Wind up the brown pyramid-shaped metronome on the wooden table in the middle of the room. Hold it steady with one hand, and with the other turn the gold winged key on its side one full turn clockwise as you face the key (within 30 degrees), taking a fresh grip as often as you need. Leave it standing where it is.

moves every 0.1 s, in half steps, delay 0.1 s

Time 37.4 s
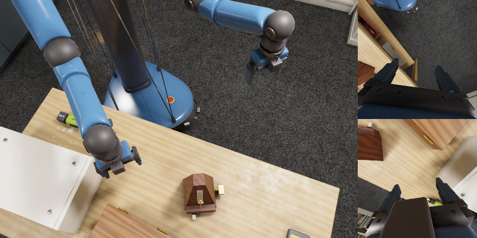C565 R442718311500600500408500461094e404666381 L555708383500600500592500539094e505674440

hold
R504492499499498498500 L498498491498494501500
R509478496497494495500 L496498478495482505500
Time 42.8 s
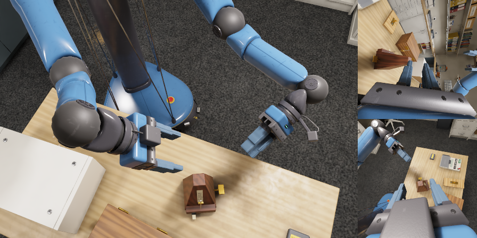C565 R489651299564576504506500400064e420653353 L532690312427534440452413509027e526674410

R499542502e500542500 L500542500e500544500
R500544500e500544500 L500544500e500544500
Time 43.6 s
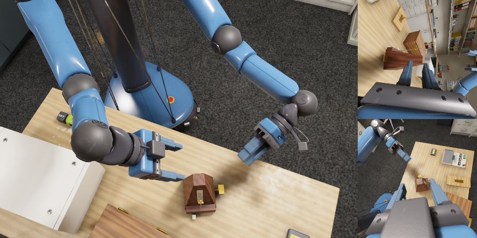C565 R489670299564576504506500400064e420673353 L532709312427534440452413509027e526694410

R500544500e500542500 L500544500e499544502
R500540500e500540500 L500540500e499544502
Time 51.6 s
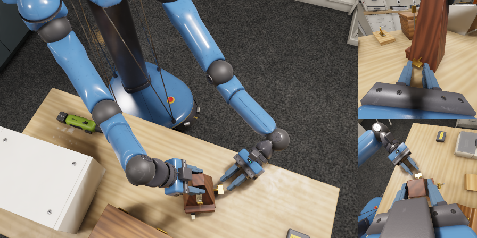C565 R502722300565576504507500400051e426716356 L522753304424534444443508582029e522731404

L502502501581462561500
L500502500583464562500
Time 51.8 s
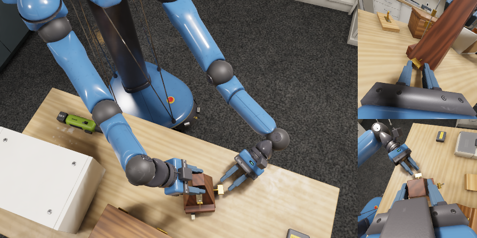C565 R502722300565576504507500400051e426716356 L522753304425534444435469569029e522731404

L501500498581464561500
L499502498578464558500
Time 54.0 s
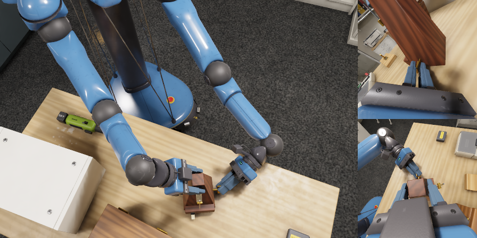C565 R501722300564576505507500400051e426716356 L517756300424534444487576564010e520729401

L499502498420536441497
R504510499 L499502498424534444500
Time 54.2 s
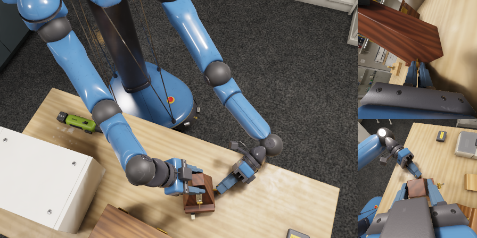C565 R501722300564577504507500400051e426716356 L517756300424534444512591539008e520730401

L498502499442526455500
L498502499462518471519
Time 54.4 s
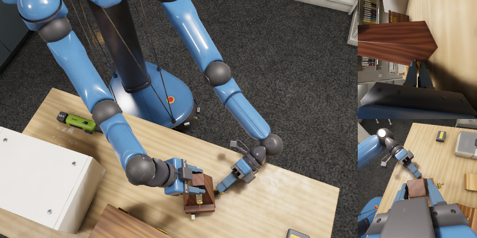C565 R501722300564576504506500400051e426716356 L517756300424533444533594511011e520730401

L499500498481510485500
R506510502
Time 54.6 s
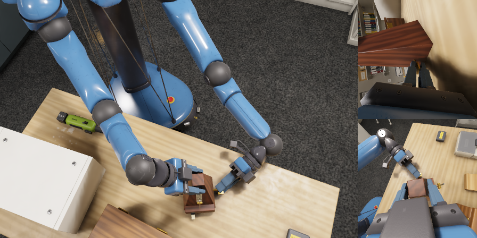C565 R501722300564576504506500400051e426716356 L517756300424533444541591499012e520730402

hold
hold
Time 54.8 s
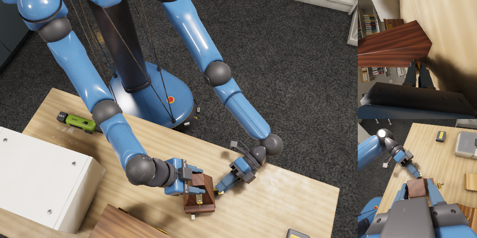C565 R501722300564576504506500400051e426716356 L517756300424533444541591498016e520730401

L500502500
R504510501
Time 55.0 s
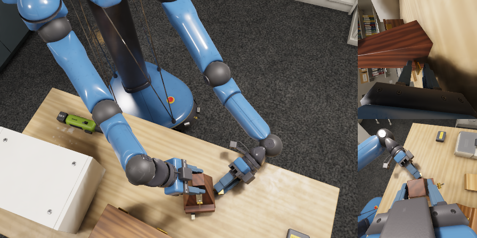C565 R501722300564576504506500400051e426716357 L516756300424534444542591498029e520730401

hold
hold
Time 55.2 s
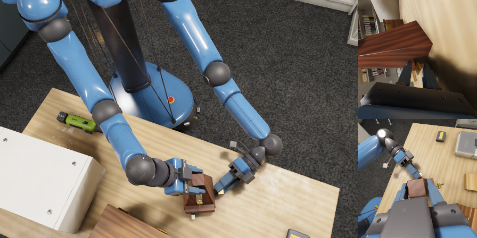C565 R501722300565576504506500400051e426716356 L516756300424534444542591498029e520730401

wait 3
L502502499
hold
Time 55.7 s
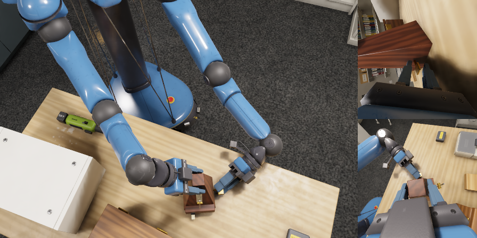C565 R501722300565576504506500400051e426716356 L517756300424534444542591498029e520730401

hold
hold
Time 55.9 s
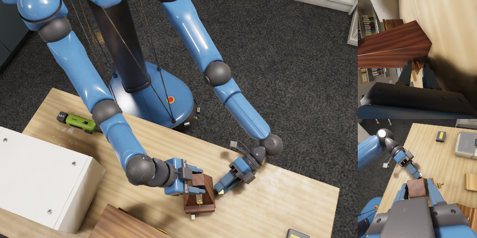C565 R501722300565576504506500400051e426716356 L517756300424534444542591498029e520730401

R504504501500500500513 L511496505
R504500501 L523490514
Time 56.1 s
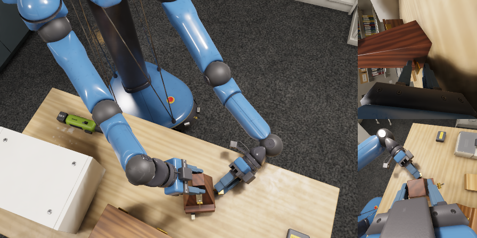C565 R501722300565576504506500400051e426716356 L517756300424534444542591498029e520730401

L536484526
R504500501 L545476533
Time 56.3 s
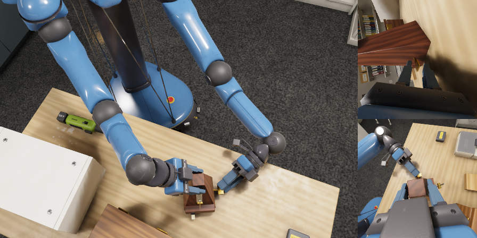C565 R502722300564576504506500400053e426716357 L520755302425534444542591498029e521730402

L550468538
R498496501 L551460541
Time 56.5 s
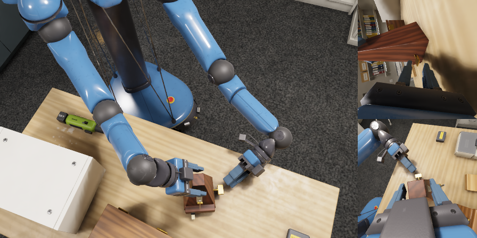C565 R502723300564576504506500400064e426716357 L526752306425534444542591498029e523731404

R492488500 L550454538
R484478500 L543452532
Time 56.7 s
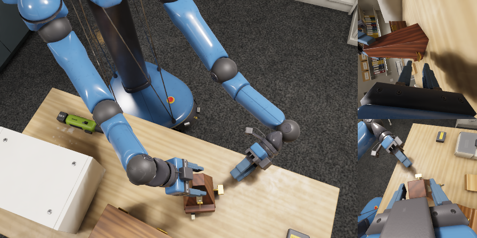C565 R502722300564576504506500400064e426716357 L532747311425534444542591498029e526732407

R471464499 L531460525
R459450497 L521472516
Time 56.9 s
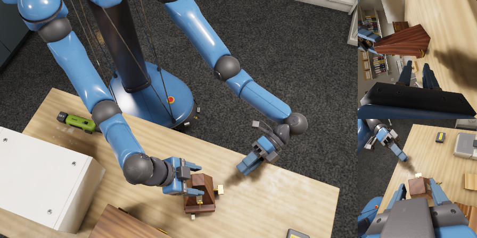C565 R500719300565576504506500400064e425715356 L536742314425534444542591498029e529730408

R453436496 L509484506
R453428498 L501494502
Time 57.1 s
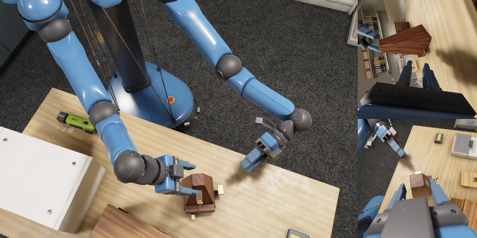C565 R495713300565576504506500400064e424714355 L538740315425534444542591498029e531730409

R457428497
R465432499
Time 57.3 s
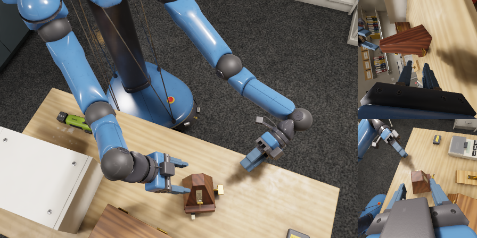C565 R490705299565576504506500400064e422711353 L538739315424534444542591498029e531729409

R473444499
R482458499
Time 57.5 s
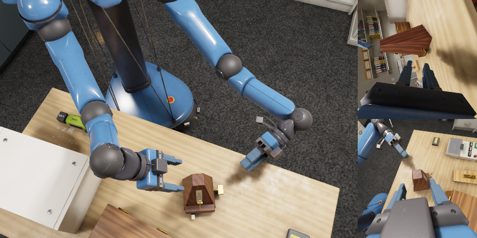C565 R486698299565576504506500400064e420706351 L538739315424534444542591498029e531729409

R492478500
hold
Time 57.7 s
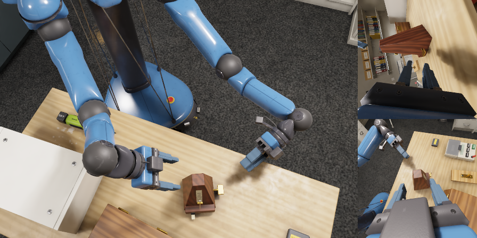C565 R484694299565576504506500400064e419703350 L538739315424534444542591498029e531729409

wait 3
L499498502
L498496501
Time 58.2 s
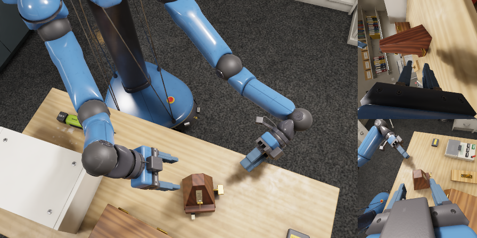C565 R485694299565576504506500400064e419702350 L538739315424534444542591498029e531729409

hold
hold
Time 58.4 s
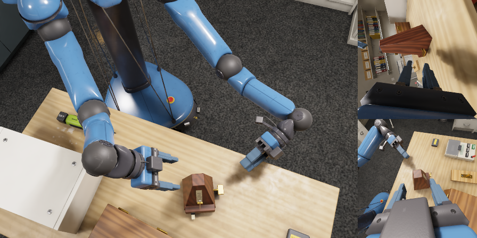C565 R485694299565576504506500400064e419702350 L538739316424534444542591498029e531730409

hold
hold
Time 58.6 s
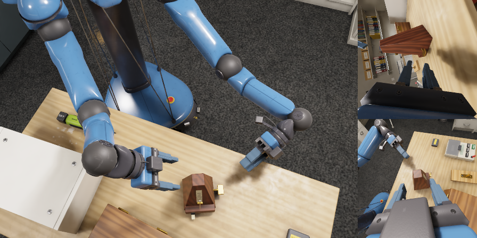C565 R485694299565576504506500400064e419702350 L537739315424534444542591498029e531730409

hold
hold
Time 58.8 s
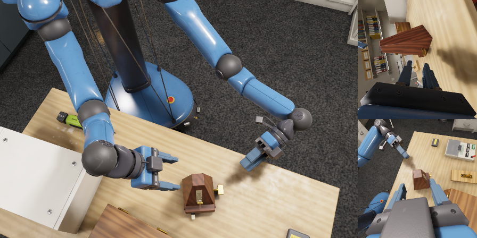C565 R485694299565576504506500400064e419702350 L537739315424534444542591498029e531730409

hold
hold
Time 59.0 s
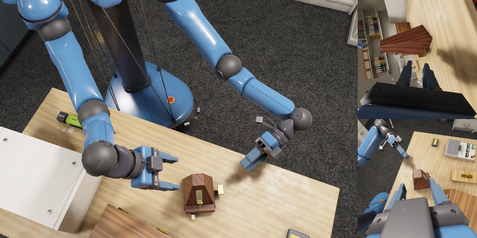C565 R485694299565576504506500400064e419702350 L537739315424534444542591498029e531730409

hold
hold
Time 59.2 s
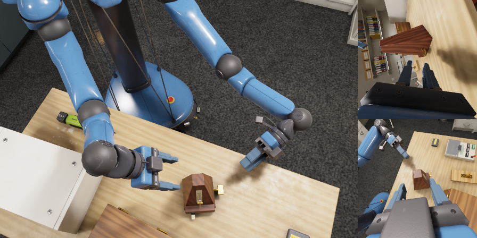C565 R485694299565576504506500400064e419702350 L537739315424534444542591498029e531730409

done
